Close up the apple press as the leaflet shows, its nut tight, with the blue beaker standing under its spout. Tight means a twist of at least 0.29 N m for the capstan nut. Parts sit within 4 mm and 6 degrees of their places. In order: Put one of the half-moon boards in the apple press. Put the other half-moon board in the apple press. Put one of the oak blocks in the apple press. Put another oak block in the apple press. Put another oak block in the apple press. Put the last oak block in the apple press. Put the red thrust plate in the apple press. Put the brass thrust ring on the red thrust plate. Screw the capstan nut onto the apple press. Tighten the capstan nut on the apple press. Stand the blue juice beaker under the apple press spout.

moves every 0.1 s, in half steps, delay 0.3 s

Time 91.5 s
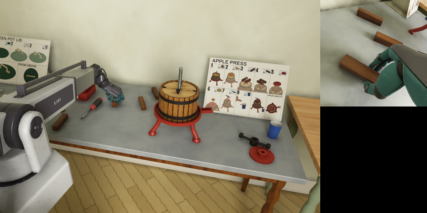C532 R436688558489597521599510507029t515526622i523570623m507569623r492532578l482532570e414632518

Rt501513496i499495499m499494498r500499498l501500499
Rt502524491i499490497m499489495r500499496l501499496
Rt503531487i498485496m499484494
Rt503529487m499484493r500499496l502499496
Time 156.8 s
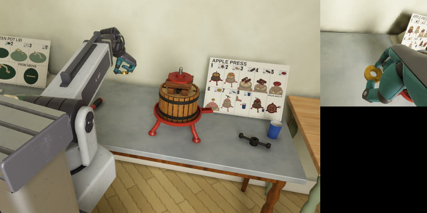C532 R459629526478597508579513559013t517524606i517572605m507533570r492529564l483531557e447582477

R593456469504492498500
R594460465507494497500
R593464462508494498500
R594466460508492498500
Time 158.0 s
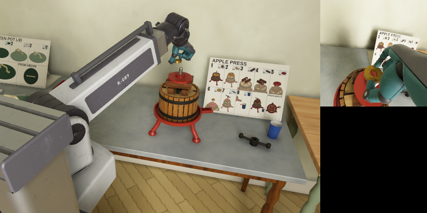C532 R519604503477596519568501574013t516524606i519571605m507533570r492529564l483531557e499565453

R499502502498500499500
hold
hold
hold
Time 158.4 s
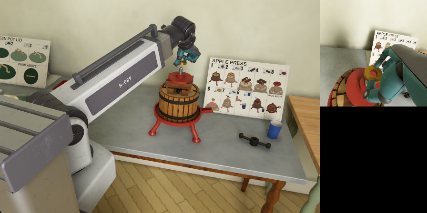C532 R523606502477595521567500574013t516524606i519571605m507533570r492529564l483531557e502567450

hold
R500504500
hold
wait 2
R500510500507500500500
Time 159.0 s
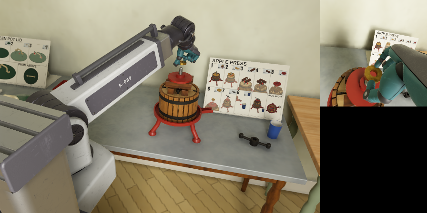C532 R522606502478595520567500574013t516524606i519571605m507533570r492529564l483531557e502567451

R501518498512500500500t502517494i502481489
R499522497510500499500
R498520499507500500500
R500520500504500500500
R502522501t502519492i504482490
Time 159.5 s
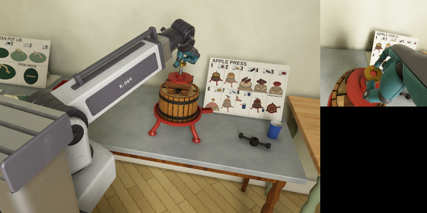C532 R522608502477594524567497574013t516524606i518571605m507533570r492529564l483531557e501570449

R502526501
R500530500
R500530500
R500524500
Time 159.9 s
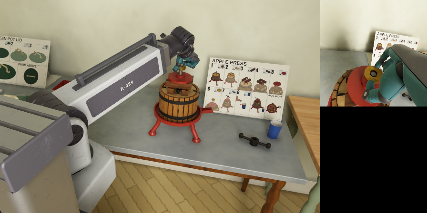C532 R522612502477593528567494574013t516523606i517571604m507533570r492529564l483531557e501574447

R500516500
hold
hold
Rt501514496i501486493
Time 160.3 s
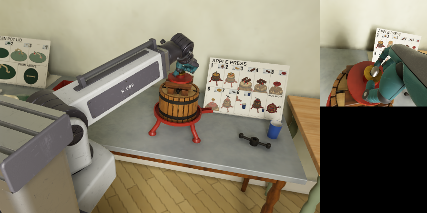C532 R522617501477593528567494574013t517523606i519571604m507533570r492529564l483531557e501579447

Rt500505499i500495498r500500499
Rt500499500i500501500r500500499l499500500
Rr499500500l499500500
Ri500501500r499500500l501500500
Rt500499501i500502501r500500501l501500500
Rt499497502i499504501r501500500
Rt498493502i498509502m500500505r500500503l500500502
Rt499494501i498511503m499501510r499501507l500501508
Ri497510503m499501511r499501506l500500507
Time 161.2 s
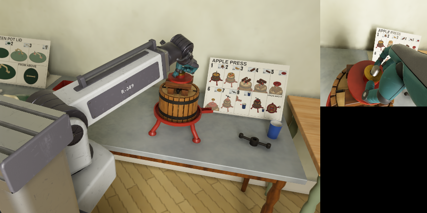C532 R522618501478593528567494574015t517522606i520571604m507533570r492529565l483530556e501579446

Ri498502501m499503510l500501509
Ri498498500m500503507r500501503
R502500501m500502505r500501503
R502486501m500501503r500501503l500502504
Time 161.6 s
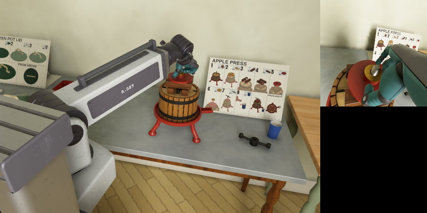C532 R522618501477593528567494574028t516515607i517583607m507533580r492530571l483531563e501579446

R502470501r499501503l500501502
R502458501l500501502
R507454497r500500502l500500502
R535478482497498498500r500500501
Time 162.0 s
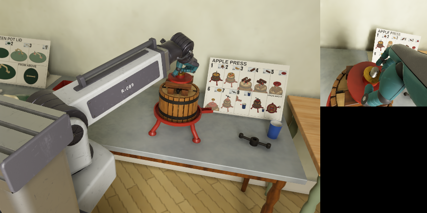C532 R522614501477593528567494574028t516515607i516580607m506536586r492531576l482532568e501576447

R565506465493494496500
R580532461493494496500
R581548462490494496500
R583556467492496495500
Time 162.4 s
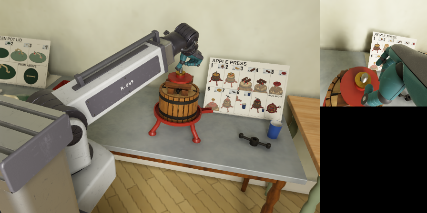C532 R528609499478594526566495575028t516515607i516580607m506536587r491532578l482532570e504571446

R584560473493496493500
R582564476491496492500
R581564480491496492500
R581564485491496492500
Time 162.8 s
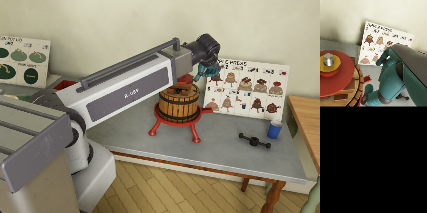C532 R546619491480596520563497578028t516515607i516580607m506536587r491532578l482532570e520576442

R580566487492496490500
R578568486494498491500
R578568486494498491500
R580568487492496490500
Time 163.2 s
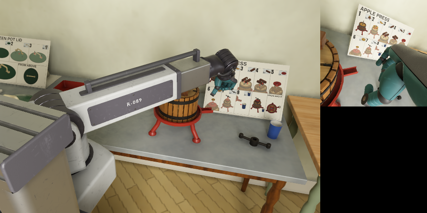C532 R567635486486598512559499580028t516515607i516580607m506536587r491532578l482532570e539589442

R579568488492496490500
R578570486494498491500
R578568486494498491500
R580568487494498491500
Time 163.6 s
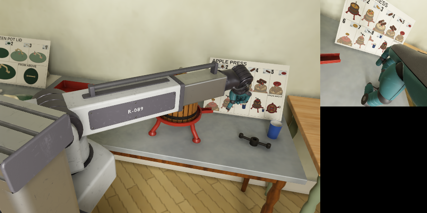C532 R582648483491599507557499582028t516515607i516580607m506536587r491532578l482532570e550597442

R577568487494498491500
R571566488495498492500
R566564490495498492500
R546552494496498495500
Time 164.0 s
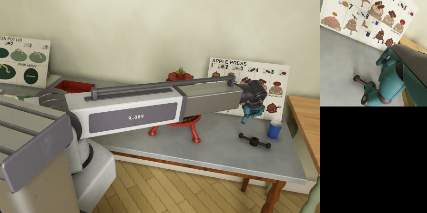C532 R600663480496600503555500583028t516515607i516580607m506536587r491532578l482532570e566609442

R525536497
R510520499
hold
hold
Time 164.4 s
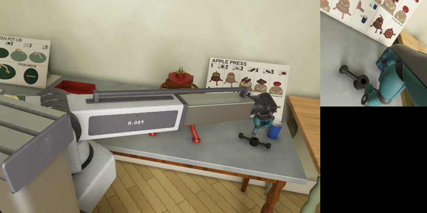C532 R612675478499600500554500584028t516515607i516580607m506536587r491532578l482532570e578620442

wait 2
Rt500498502i500503504m499502504
Rt501492509i502511511m498514520
Rt501484513i504518512m499539534
Rt500479512i505518508m500560531
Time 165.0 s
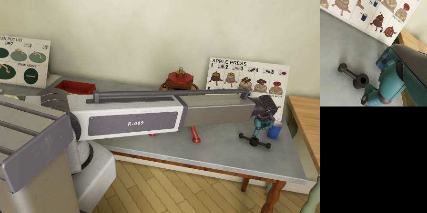C532 R613676478500600500554500584028t516515607i516580607m506536587r491532578l482532570e579622442

Rt498483506i506512502m501548516
Rt499490502m502533503
Rm501515499
Rt500499500i501501500
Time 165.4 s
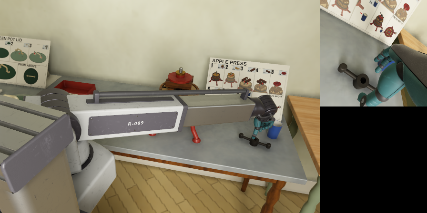C532 R613676478500600500554500584080t517496621i520600620m505583623r491532578l482532570e579622442

R500504500t499502500i501499501m500499500
R500512500t499505500i501496502m500493500
R500520500t500508500i500493503m500490500
R500524500t500510500i500491503m500489500
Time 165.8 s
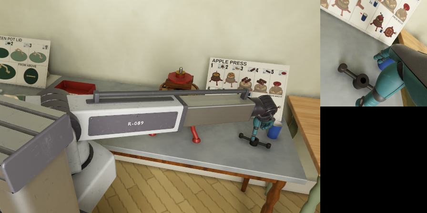C532 R613676478500600500554500584093t516491622i523603619m506605623r491532578l482532570e579622442

R500526500t500510500i500490503m500489500
R500526500t500510500i500489502m500489500
R500526500t500510500i500489501m500490500
R500526500t500509499i500496500m500495499
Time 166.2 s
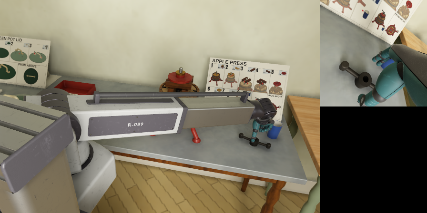C532 R613680478500600500554500584079t515500622i524595622m506593623r491532578l482532570e579625441

R500524500i500497500m500496500
R500524500t500499500i500501500m500499500
R500522500t500502500i500495500m500494499r500499498l501500500
Rt500497500i500499500m500499500r500500499l500501501
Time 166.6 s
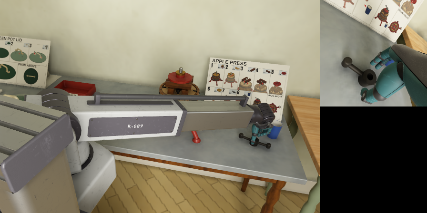C532 R613686478500600500554500584057t515512622i524584623m506583623r491532578l482532570e579630441

R499504502t500501500i500497500
Rt500507499i500498500m500498500r500500499l501500500
Rt501519497i499492500m500492498r500499496l501499497
Rt499500500i500499500m501500500r500499500l501500501
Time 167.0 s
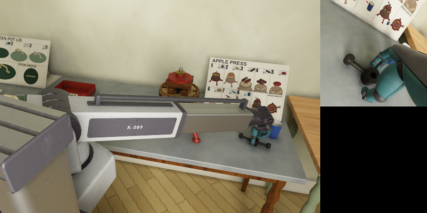C532 R613689478500600500554500584054t515512622i524582623m506579623r491531578l482532570e579633441

Rt499498501i500498500m500499501r500500501
Rt499491501i500496500m500497501
Ri500495500m500495500
Ri500494500m500495500
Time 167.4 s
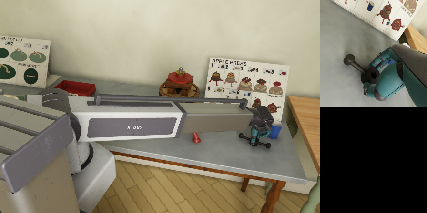C532 R613689478500600500554500584042t515520621i523578623m506576622r491531577l482532569e579633441

Ri500493500m500495500
Rt500499500i500493500m500495500
Rm500500499
Rt501507500i500495499m500497499r500499498l500500499
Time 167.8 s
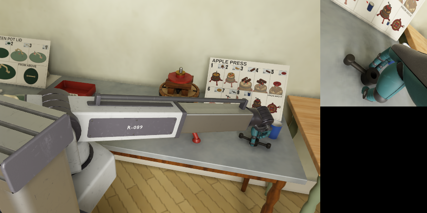C532 R613689478500600500554500584042t515514622i523571623m506571623r491531579l482532571e579633441

Rt501518497i499491498m500492497r500499496l501499497
Rt502528493i498486496m499487495l502499496
Rt502522494i498489497m499490496r500499496l502499496
R500500500t501519495i499487497m500489497r500499496l502500496
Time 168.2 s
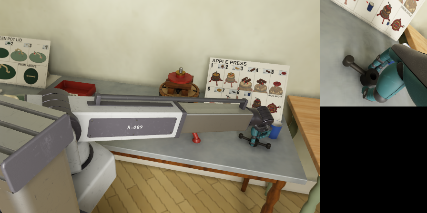C532 R613689478500600500554500584036t515517622i524567623m506569622r491531578l482532570e579633442

R500484500t501519495m500489497r500499496l501499496
R499464502t501520495r500499496l501499496
R488442504t502524493i498486497m499487496r500499496l501499496
R475424510t503527491i497485496m499486494r500499496
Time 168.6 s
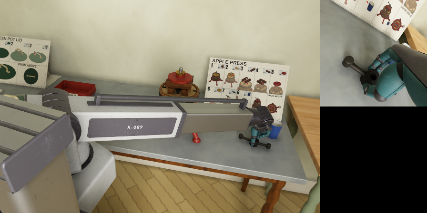C532 R613688478500600500554500584030t515521622i524565623m506566622r492530574l483531564e579633441

R456416517t503528490m499485494r500499496
R442416525500498500500r500499496l500501499
R433418526m500486494r500500496l500501499
R432420525i498484495r500500496l500501499
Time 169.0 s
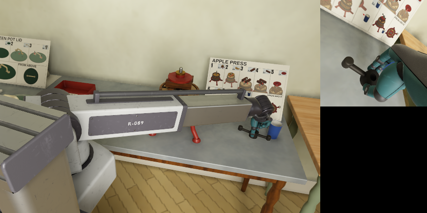C532 R609674479500600500554500584029t515520622i524564623m506566623r492529569l484530560e576623442

R429422526501498503500
R429422526
R431422527
R432422525i497485496r500500497l500500499
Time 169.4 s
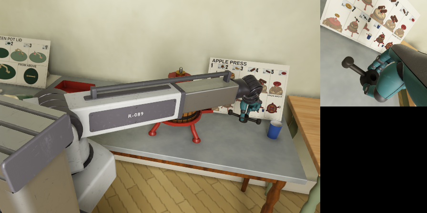C532 R592654485500600500553500585029t515520622i524564623m506565623r492528566l483531558e559603446

R432422525502498501500
R431422527501496503500
R432422528
R432422528
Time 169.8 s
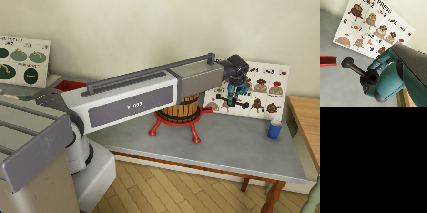C532 R579639489500600500553500585029t515520621i524564623m506566623r492528565l483531557e548592449

R431422527502498501500
R429424526502496501500
R423430524
R417436523499496502500
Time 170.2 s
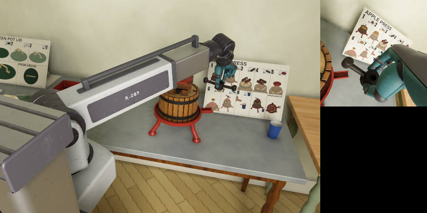C532 R563621495499600501552500586029t515520621i524564623m506566623r492528564l483531556e535577453

R413442518500496500500
R409450516500496500500
R407462512498494499500
R412474508
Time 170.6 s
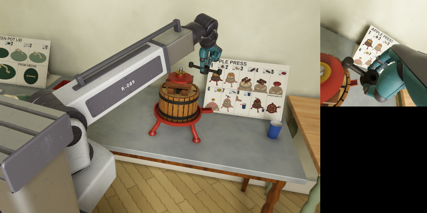C532 R546606500499600501549500587029t515520621i524564623m506566623r492528564l483531556e520564456

R434492503
R460506503499498502500
R483508504
R496504502500498500500
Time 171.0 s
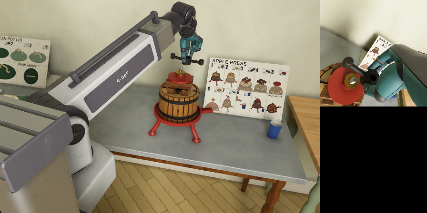C532 R526598501501600500547499588029t515520621i524564623m506565623r492528564l483531556e503558457

hold
hold
R502506504498504499500t504528491m499485494r500501499
R503512507499508497500
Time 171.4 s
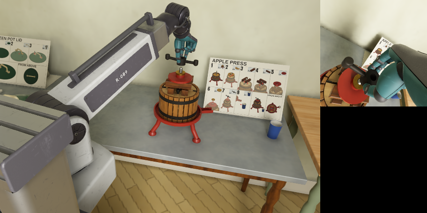C532 R522599502501600500546500589029t515520621i524564623m506566623r492528564l483531556e498559457

R501516506499508497500
R501518503499506497500
R501516503
R502512501
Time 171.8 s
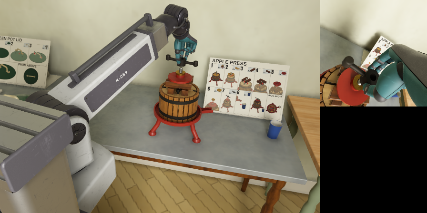C532 R523601502502600500549499587029t516520622i524564623m506565623r492529564l483531556e497560457

R500512500
R500510500
R500506500
hold
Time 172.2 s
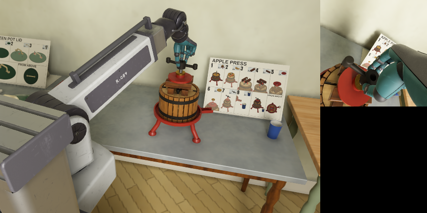C532 R523604503503600500551499586029t516520622i524564623m506565623r492529564l483531556e496563458

hold
R502504501500544500500
R500504500500586500500
R499504502501600498500
R499504502501600498500
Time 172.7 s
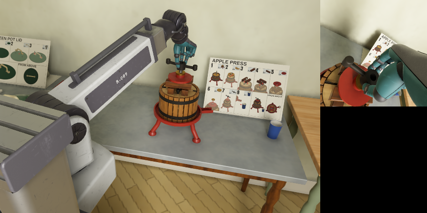C532 R523605503502600499555499584029t516520622i524564623m506565623r492529564l483531556e496563458

R499504502503600499500
R497502501501596498500
R496502502500560500500
R497502505500522500500t505526491i497483495m500483492
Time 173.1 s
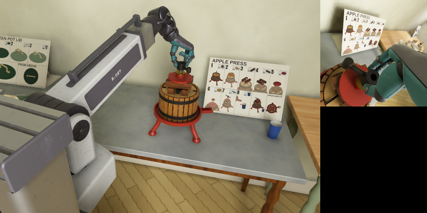C532 R523605503502600500597498525029t514521621i524564623m506566623r492529564l483531556e486564469

hold
hold
R495504504t505520495i498487497m500487495
Rt502507499i499496499m500495499
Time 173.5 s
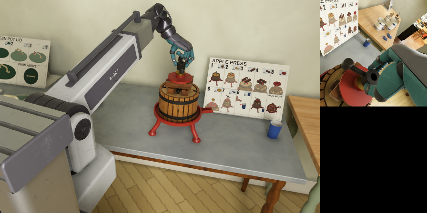C532 R523605502503600500599497488029t513522621i524564623m506567623r492529564l483531556e484563480

Rt500499500i500499500m499500500r500500499
Ri500500499m499500500r500500501
Rt500499500i500500499m500500499r499500500
Rt500498500r500500499
R499504502t500496500i500501500m500501499r500500499
Rt501494500i500507500m500506499r500500503l500500503
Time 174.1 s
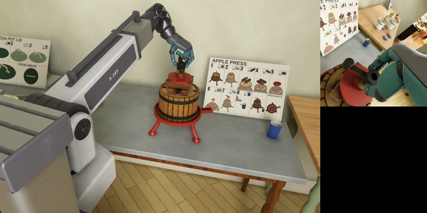C532 R523605503503600500599497488033t513521621i524567623m506570624r492529564l483531556e484563480

Rt501493500i499514500m500510499r499501506l500500508
Rt502494501i500513500m501510500l500500506
Rt501497500i500507500m500505500r499502509l500501509
Rt501500500r500501507
